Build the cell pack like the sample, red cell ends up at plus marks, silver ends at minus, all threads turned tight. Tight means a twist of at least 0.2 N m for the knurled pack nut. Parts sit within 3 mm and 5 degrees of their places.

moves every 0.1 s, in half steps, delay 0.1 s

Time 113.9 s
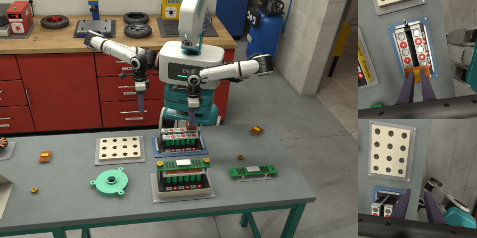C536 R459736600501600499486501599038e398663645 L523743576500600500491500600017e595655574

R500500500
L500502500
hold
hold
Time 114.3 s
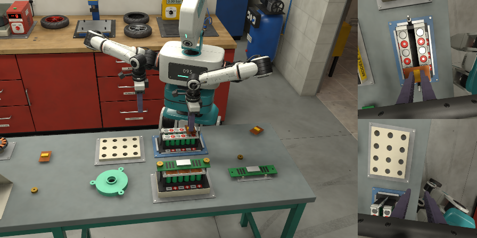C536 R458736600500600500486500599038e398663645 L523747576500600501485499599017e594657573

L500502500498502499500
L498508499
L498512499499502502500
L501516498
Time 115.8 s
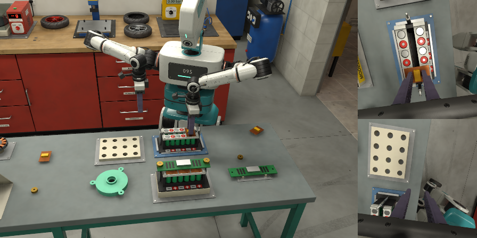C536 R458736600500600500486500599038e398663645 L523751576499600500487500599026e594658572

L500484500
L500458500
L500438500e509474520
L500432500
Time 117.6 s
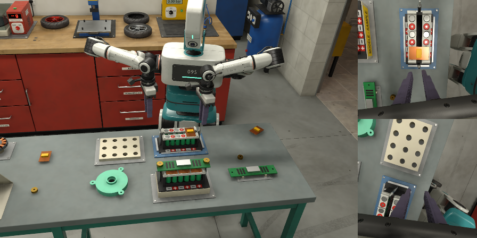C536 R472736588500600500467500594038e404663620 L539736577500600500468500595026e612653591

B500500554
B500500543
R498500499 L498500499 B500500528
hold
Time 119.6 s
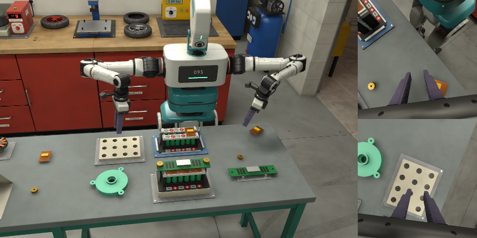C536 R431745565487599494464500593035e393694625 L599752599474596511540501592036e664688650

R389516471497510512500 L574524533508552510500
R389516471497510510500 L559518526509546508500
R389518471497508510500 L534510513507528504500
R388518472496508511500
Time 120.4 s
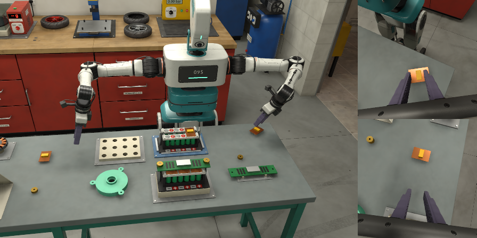C536 R383753553473596494477499597035e392700630 L616758608474592529574500567036e665693656

R391516472497508510500
R394514471497508512500
R403512474497508512500
R421508480498508511500
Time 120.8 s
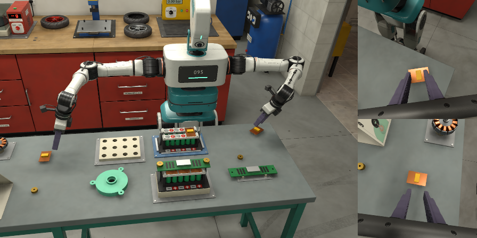C536 R360757547466594495483499599035e393696625 L616758608474592529574500567036e665694656

R453504488498506508500
hold
R498500496
R499500497
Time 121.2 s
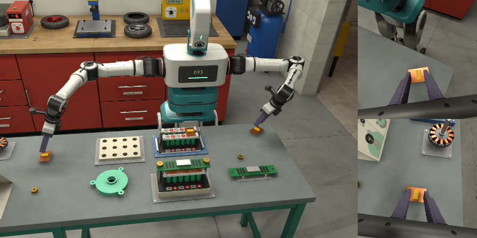C536 R349758544461592496488500599035e394694620 L616758608474592529574500567036e665694656

L500504500
L502524501
L504544505
L503546502
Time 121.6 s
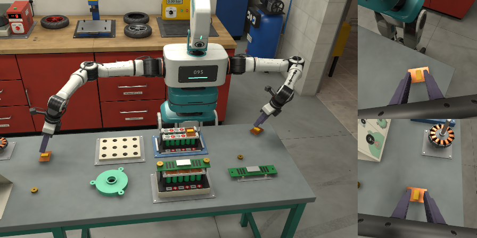C536 R349758544461592495487500599035e394694620 L616760608474592529574500567036e665694656

L502536501
L500518500
hold
L500500500
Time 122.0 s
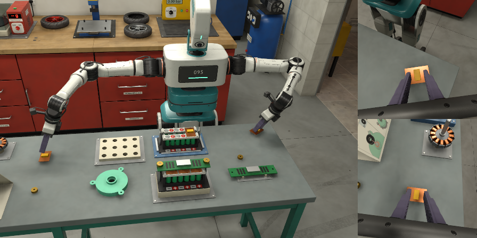C536 R349758544461592495487500599035e394694620 L617768608474592529574500567036e665695656

hold
L500500500500500500473
hold
hold
hold
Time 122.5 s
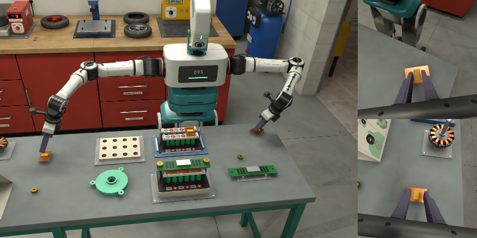C536 R349758544461592495487500599035e394694620 L617768608474592529574500567017e665695656

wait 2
L498494499
L497468498500494500500
L494438499500490500500
L481418496500484500500e497482505
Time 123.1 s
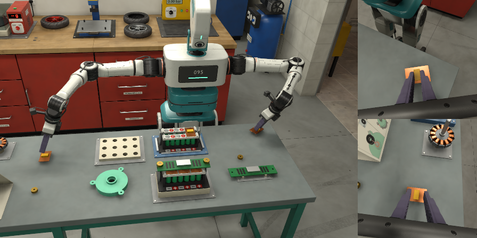C536 R349758544461592495487500599035e394694620 L616765608473592528573500569017e665695657

L465412488500480500500
L443422482500480500500
L425438478502480501500
L412458472502480501500
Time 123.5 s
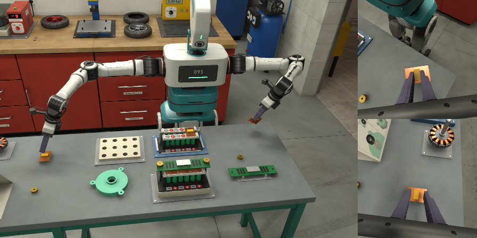C536 R349758544461592495487500599035e394694620 L608747605470592524562500578017e665690655

L405476471502480501500
L401488471501478503500e479458438
L399490470499478502500
L401490471499478502500
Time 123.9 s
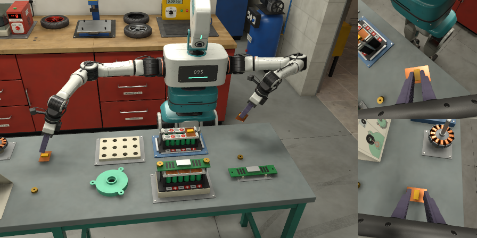C536 R349758544461592495487500599035e394694620 L588741599467592520549499587017e661681641

L402492469499478502500
L400492468499478502500e452458432
L400492468499478502500e444458431
L400492468499478502500e440460436
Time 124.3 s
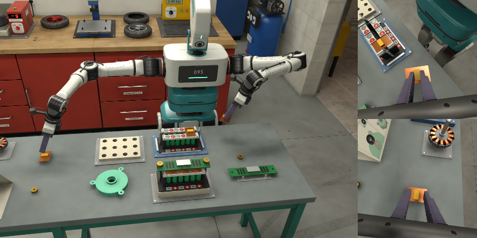C536 R349758544461592495487500599035e394694620 L566739592464592514535499594017e652672625

L401492466499480502500e434462439
L401490466499480502500e429464443
L401490466499478502500e423466449
L401490466497478501500e420466454
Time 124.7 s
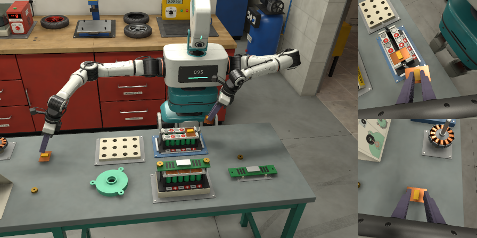C536 R349758544461592495487500599035e394694620 L544737586463592508519499598017e637663611

L401492466497478501500e414470460
L401494466498478503500e411474465
L406504466498478503500e413480471
L428526473499480502500e426490476
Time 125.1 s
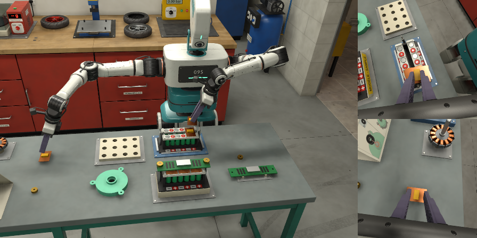C536 R349758544461592495487500599035e394694620 L522735579462592502503499600017e617656601

L451548480499480502500
L476550486497482501500
L494538491497488501500
L500520496
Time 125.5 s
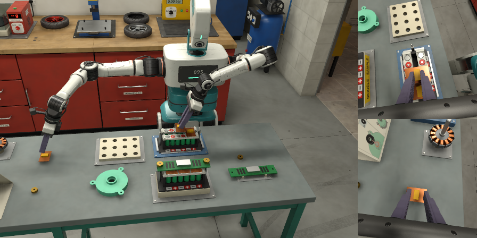C536 R349758544461592495487500599035e394694620 L510743575462592496488500599017e604655597

hold
L502500501500500500500
hold
R500504500 L501500498
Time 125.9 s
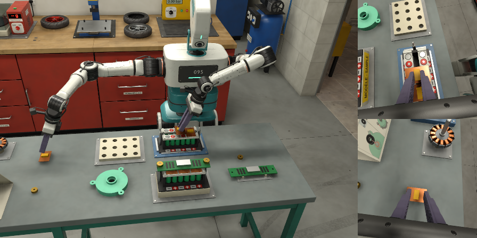C536 R349758544461592495487500599035e394694620 L510746574462592494486500599017e603655597

R503524499500498500500 L501504498
R504544498 L500506500
R501546498 L499512502
R500536500 L502516501
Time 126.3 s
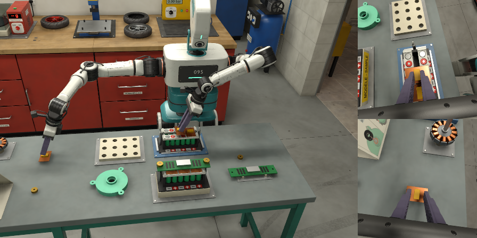C536 R349763544461592495487500599035e394695620 L510747574461592494486500599017e603656596

R502520501 L502514501
L500510500500498500500
R500500500
hold
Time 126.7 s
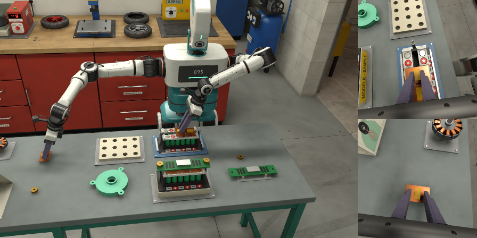C536 R350768544461592495487500599035e394695619 L510749574462592494485500599017e603656596

hold
hold
L500496500e500494504
L500486500e501492505
L499478502e503492507
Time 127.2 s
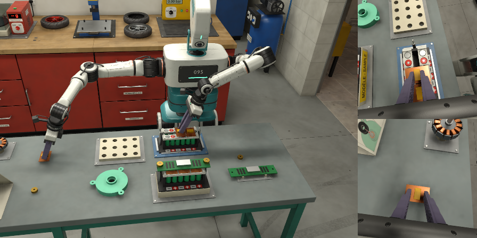C536 R349768544461592495487500599035e394695619 L510748574462592494485500599017e603656596

L500480500e504494505
L500490500e503498502
L500496500e502500501
hold
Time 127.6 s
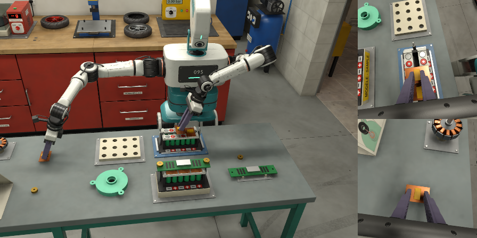C536 R349768544461592495487500599035e394695619 L510745574462592494485500599017e603655597

hold
L498506499
L498514499
L500518500
L500518500500502500500
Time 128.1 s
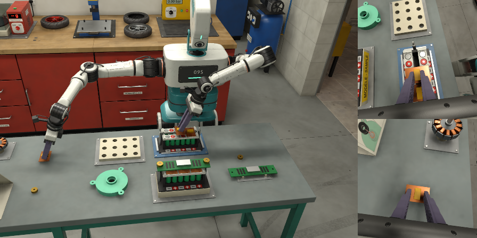C536 R349768544461592495487500599035e394695619 L510747574462592494485500599017e603655597

L500514500
L501508498
hold
hold
L500496500
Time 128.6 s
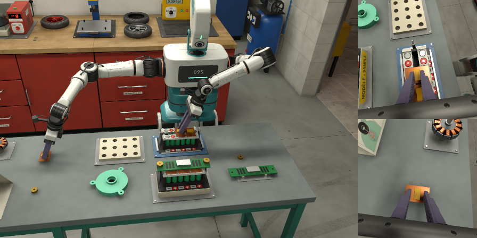C536 R349768544461592495487500599035e394695619 L510749574461592495486500599017e603657596

L500486500e501490505
L500478500e502488508
L502480501e505492508
L500488500e503496502
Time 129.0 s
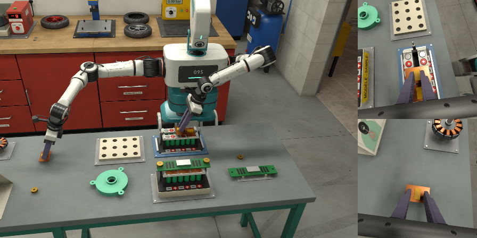C536 R349768544461592495487500599035e394695619 L510746574462592494486500599017e603655597

Le503500499
L500500500
hold
L500500500
L500508500
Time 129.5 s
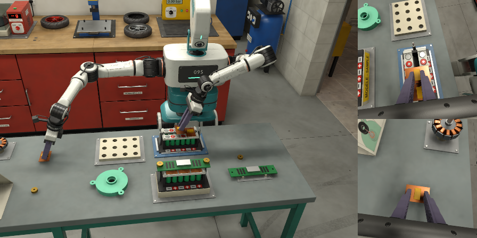C536 R349768544461592495487500599035e394695619 L510745574462592494486500599017e603655597

L500514500
L500518500
L500518500
L500514500
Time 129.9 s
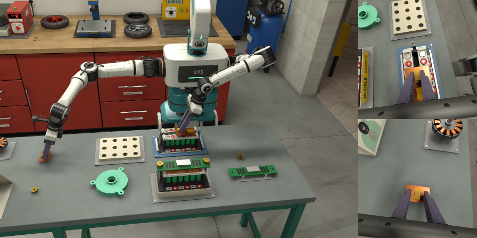C536 R349768544461592495487500599035e394695619 L510748574461592494486500599017e603656596

L500508500
L500508500
hold
hold
L500496500
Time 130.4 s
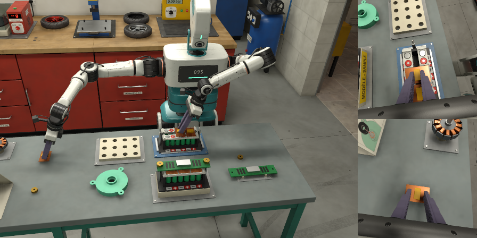C536 R349768544461592495487500599035e394695619 L510749574461592494486500599017e603657596

L500486500e502488508
L500480500
L500482500
L500488500
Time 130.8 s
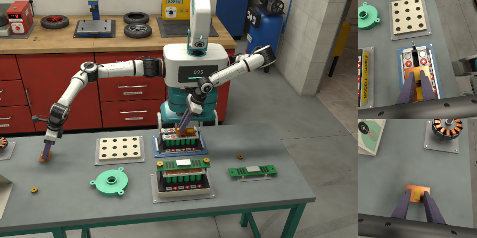C536 R349768544461592495487500599035e394695619 L510746574462592494486500599017e603655597

hold
hold
hold
L500506500
L500514500
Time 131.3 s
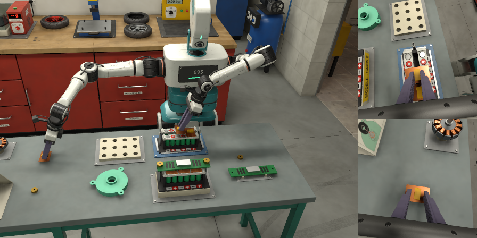C536 R349768544461592495487500599035e394695619 L510745574462592494486500599017e603655597

L500518500
L500518500500498500500
L500514500
L500508500
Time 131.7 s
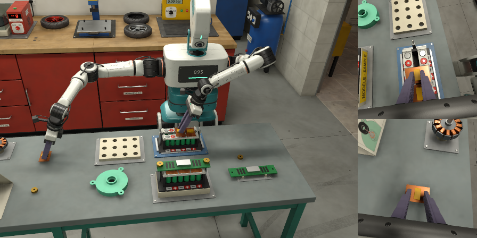C536 R349768544461592495487500599035e394695619 L510749574461592494485500599017e602656596

L500504500
hold
hold
R500500500500500500474 L500500500500500500533
hold
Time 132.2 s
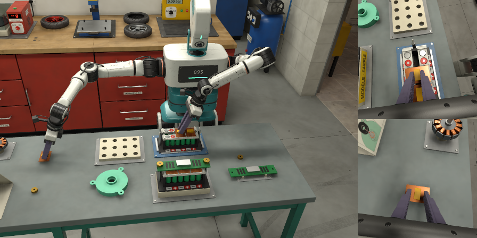C536 R349768544461592495487500599035e394695619 L510750574461592494485500599017e602656596

hold
hold
hold
hold
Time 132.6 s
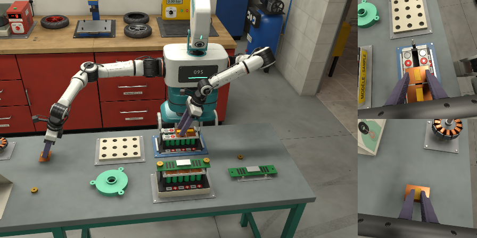C536 R349768544461592495487500599017e394695619 L510750574461592494485500599050e602656596

R500494500 L500496500
R502466501 L504470498
R509434501 L511446493e524486514
R527416505 L541460478e543498514
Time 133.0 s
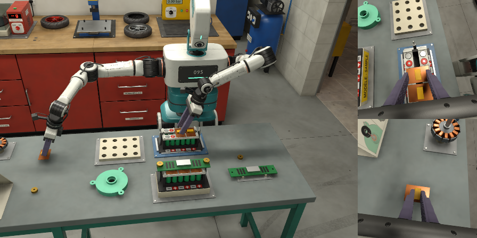C536 R350763544461592495487500599017e394695620 L511745574461592494485500599050e603656596

R547414507 L570492461e562518509
R570434512 L587510449e570530507
R590456517 L588514448e565532509
R600476520501498498500 L587516449e561534511
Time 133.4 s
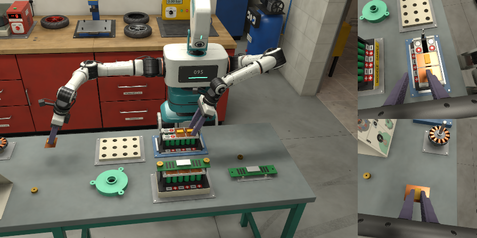C536 R362747546461592494486501599017e393695624 L526743565461592494485500599050e616658599

R604488521 L586516451e556534512
R604492521 L587516449e550532514
R605492519 L587516449e543530514
R607492520 L587516449e537530513
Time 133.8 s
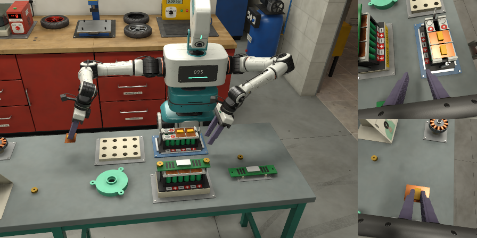C536 R385743550461592494485501599017e392696626 L546747554461592494485500599050e629666602

R607492520 L587516449500502500500e532530510
R607492520 L587514449e527528509
R607494520 L587514449e521526508
R607494520 L586516451e515526502
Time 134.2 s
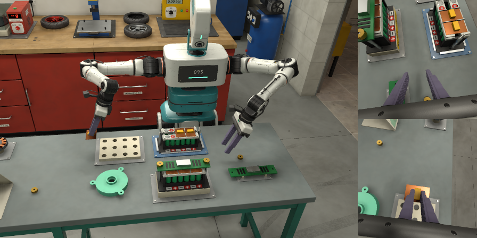C536 R408741555461592493485501599017e393693622 L565750543461592495486500599050e636673605

R607492520503500499500 L585516448
R607492520 L585516448
R607494520 L584516450
R606494522e541454440 L572512457
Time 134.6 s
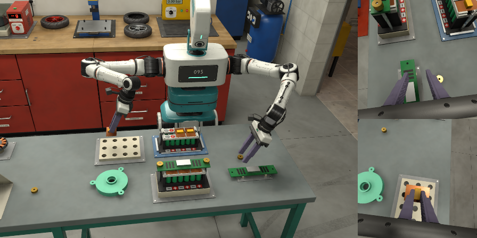C536 R431739559461592494485500599017e398686612 L585754532461592495486499599050e639680604

R606494522e548448440 L557510467
R607492520e559438440 L532506482
R607494520e568438441
R607494520e577448442 L501500498
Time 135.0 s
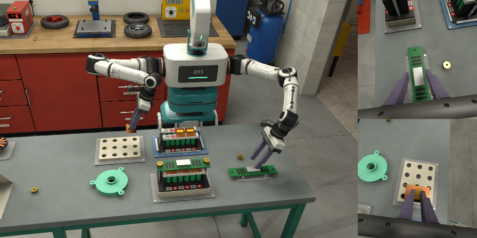C536 R454737564461592494485500599017e409674598 L595756526461592495486499599050e638684602

R609492521e583458443
R609492521e588462448 L500500500
R609494521e593466454
R608494523
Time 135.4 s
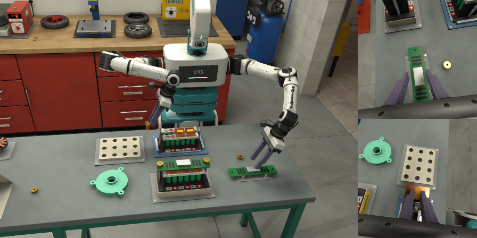C536 R477735568461592494485500599017e427664586 L595756526461592495486500599050e638684602

R603500520
R575528515
R543554510
R517556503
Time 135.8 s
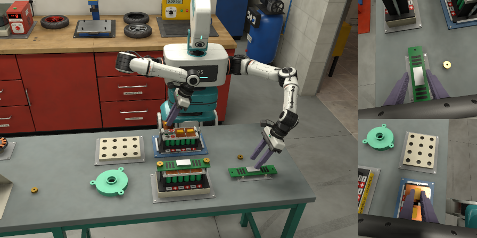C536 R496738572461592494485500599017e447660578 L595756526461592495486500599050e638684602

R504544500
R502524501
hold
hold
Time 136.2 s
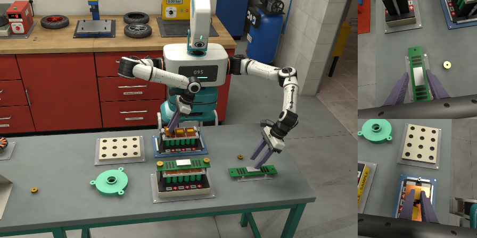C536 R497746572461592494485500599017e450664575 L595756526461592495486500599050e638684602

hold
R500504500 L503524502e502504501
R501508503 L507548504e503512499
R501512503 L505550503500498500500e504518500
R502514501 L502536501
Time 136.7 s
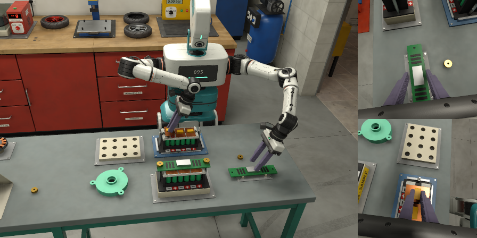C536 R497747573462592494485500599017e450665575 L596761526461592495486500599050e638685602

R500514500 L498518499
R500510500 L498506499
hold
hold
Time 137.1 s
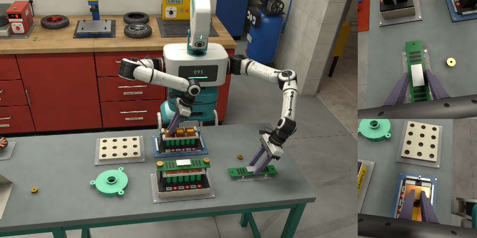C536 R497750573462592494485500599017e451666574 L596766526461592494485500599050e638688602

R500500500
hold
R500500500500500500523 L500500500500500500473
hold
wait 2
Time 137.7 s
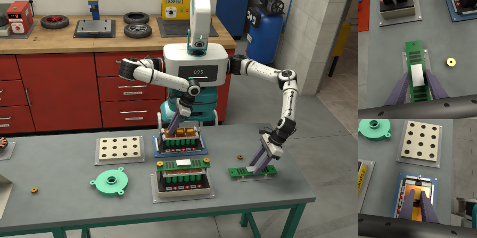C536 R497750573462592494485500599027e451666574 L596766526461592494485500599037e638688602

hold
hold
R500494500 L500494500
R500466500500502500500e496478511 L499468502
R495440497499506497500e482468522 L492436505
